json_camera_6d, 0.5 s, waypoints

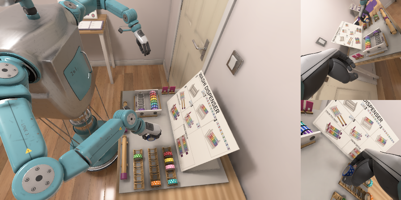R 4 179 702, -3 65 76, 100 -5 8, 21, tips 15 21 124, 15 71 125, 6 44 64. L -38 -308 949, 14 61 78, -64 -55 54, 16, tips 16 -31 124, 24 -62 125, 6 -62 125. Base. Camera 760, 4 -63 -78
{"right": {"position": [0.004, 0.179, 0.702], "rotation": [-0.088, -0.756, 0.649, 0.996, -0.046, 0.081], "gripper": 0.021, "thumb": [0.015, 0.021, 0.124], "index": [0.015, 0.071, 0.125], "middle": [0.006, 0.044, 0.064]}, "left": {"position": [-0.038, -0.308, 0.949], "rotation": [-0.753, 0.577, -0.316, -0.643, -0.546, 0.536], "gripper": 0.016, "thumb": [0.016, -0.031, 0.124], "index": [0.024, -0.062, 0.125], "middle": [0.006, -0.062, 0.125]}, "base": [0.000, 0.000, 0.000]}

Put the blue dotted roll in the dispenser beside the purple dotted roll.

{"right": {"position": [-0.026, 0.077, 0.778], "rotation": [-0.089, -0.667, 0.740, 0.996, -0.047, 0.078], "gripper": 0.007, "thumb": [0.016, 0.033, 0.122], "index": [0.017, 0.059, 0.123], "middle": [0.006, 0.045, 0.062]}, "left": {"position": [-0.038, -0.307, 0.950], "rotation": [-0.753, 0.576, -0.317, -0.643, -0.546, 0.536], "gripper": 0.016, "thumb": [0.015, -0.031, 0.124], "index": [0.024, -0.063, 0.125], "middle": [0.006, -0.062, 0.126]}, "base": [0.000, 0.000, 0.000]}
